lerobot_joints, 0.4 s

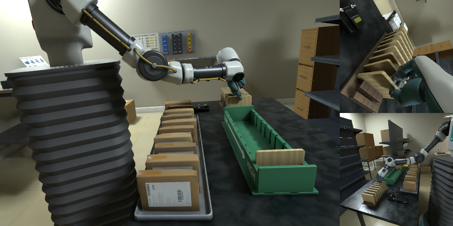R joints 37 10 50 -136 55 89, 651 -155 838, 40 -14 -91, 43 90 5, 3, tips 15 38 124, 23 57 126, 7 57 125, -10 40 64, -21 40 58. Torso joints 381. Base. Camera 39 -931 1093, 32 90 -31, 93 -36 -9
{"j1.pos": 37.4, "j2.pos": 9.8, "j3.pos": 50.1, "j4.pos": -135.9, "j5.pos": 55.4, "j6.pos": 88.9, "grip.pos": 4, "thumb_x.pos": 14.9, "thumb_y.pos": 38.2, "thumb_z.pos": 124.3, "index_x.pos": 23.3, "index_y.pos": 56.6, "index_z.pos": 125.7, "middle_x.pos": 6.5, "middle_y.pos": 56.7, "middle_z.pos": 125.4, "ring_x.pos": -10.1, "ring_y.pos": 40.1, "ring_z.pos": 63.6, "little_x.pos": -21.1, "little_y.pos": 39.6, "little_z.pos": 57.7, "t1.pos": 380.8, "forward.pos": 0.0, "left.pos": 0.0, "turn_left.pos": 0.0}

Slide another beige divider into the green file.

{"j1.pos": 37.2, "j2.pos": 10.3, "j3.pos": 53.9, "j4.pos": -136.9, "j5.pos": 58.2, "j6.pos": 91.6, "grip.pos": 0, "thumb_x.pos": 16.7, "thumb_y.pos": 52.1, "thumb_z.pos": 119.4, "index_x.pos": 22.7, "index_y.pos": 49.3, "index_z.pos": 122.4, "middle_x.pos": 5.4, "middle_y.pos": 50.0, "middle_z.pos": 122.5, "ring_x.pos": -10.0, "ring_y.pos": 40.0, "ring_z.pos": 58.9, "little_x.pos": -20.8, "little_y.pos": 39.5, "little_z.pos": 53.9, "t1.pos": 380.8, "forward.pos": 0.0, "left.pos": 0.0, "turn_left.pos": 0.0}
